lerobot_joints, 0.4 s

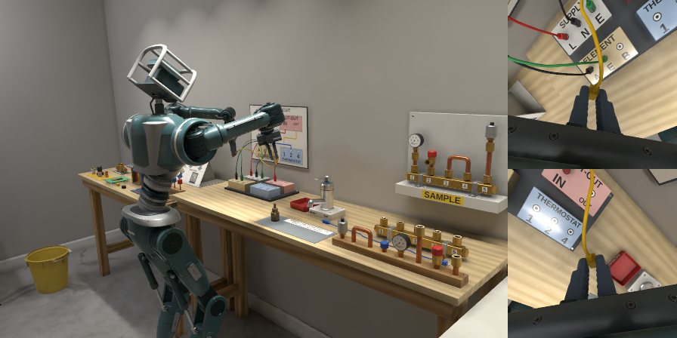R joints 107 27 -104 87 -87 85 9, 538 -133 212, 19 -12 -97, 75 -62 22, 12. L joints 104 31 -99 95 -92 88 9, 517 141 206, 21 12 -97, -78 -57 -24, 12. Torso joints 431. Base. Camera -826 -1535 594, 64 73 -22, 74 -67 -4
{"right_j1.pos": 107.4, "right_j2.pos": 26.7, "right_j3.pos": -104.2, "right_j4.pos": 87.3, "right_j5.pos": -87.1, "right_j6.pos": 85.1, "right_j7.pos": 8.8, "right_grip.pos": 11, "left_j1.pos": 104.0, "left_j2.pos": 31.4, "left_j3.pos": -99.2, "left_j4.pos": 95.3, "left_j5.pos": -92.3, "left_j6.pos": 87.7, "left_j7.pos": 9.2, "left_grip.pos": 11, "t1.pos": 430.5, "forward.pos": 0.0, "left.pos": 0.0, "turn_left.pos": 0.0}

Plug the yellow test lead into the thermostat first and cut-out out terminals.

{"right_j1.pos": 105.5, "right_j2.pos": 31.1, "right_j3.pos": -102.8, "right_j4.pos": 89.6, "right_j5.pos": -92.8, "right_j6.pos": 71.1, "right_j7.pos": 16.7, "right_grip.pos": 0, "left_j1.pos": 101.9, "left_j2.pos": 31.9, "left_j3.pos": -96.7, "left_j4.pos": 101.3, "left_j5.pos": -99.6, "left_j6.pos": 75.8, "left_j7.pos": 25.5, "left_grip.pos": 0, "t1.pos": 431.3, "forward.pos": 0.1, "left.pos": 0.0, "turn_left.pos": 0.0}
